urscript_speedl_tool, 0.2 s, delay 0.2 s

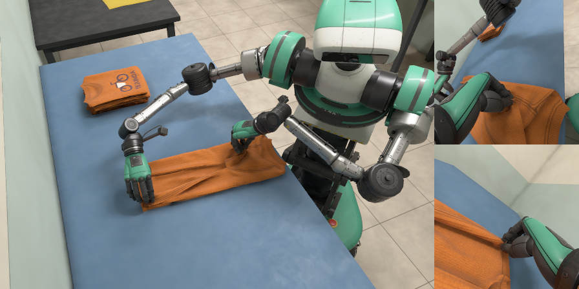R -208 925 643, 15 88 -45, 25 -47 -84, 0, tips 15 41 125, 21 54 126, 5 50 126, -13 47 122, -28 49 109. L 86 915 848, -1 100 0, 89 1 -45, 0, tips 15 -42 125, 22 -52 126, 4 -49 126, -12 -47 122, -28 -49 109. Base. Camera 1753, 0 73 68, 100 0 0

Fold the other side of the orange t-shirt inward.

speedl(in_tool([-0.002, 0.000, -0.004, 0.14, -0.01, 0.00]), a=5) # right
rq_move(243) # right
set_thumb([-0.023, -0.214, 0.095]) # right
set_index([0.008, 0.162, 0.053]) # right
set_middle([-0.004, 0.124, 0.032]) # right
set_ring([-0.003, 0.078, 0.001]) # right
set_little([-0.003, 0.078, 0.006]) # right
speedl(in_tool([0.010, -0.024, -0.005, 0.00, 0.00, 0.00]), a=5) # left
rq_move(255) # left
set_thumb([-0.023, 0.211, 0.095]) # left
set_index([0.014, -0.147, 0.048]) # left
set_middle([-0.005, -0.112, 0.032]) # left
set_ring([-0.001, -0.068, -0.002]) # left
set_little([-0.003, -0.075, 0.002]) # left
set_base([0.000, 0.000, 0.00])
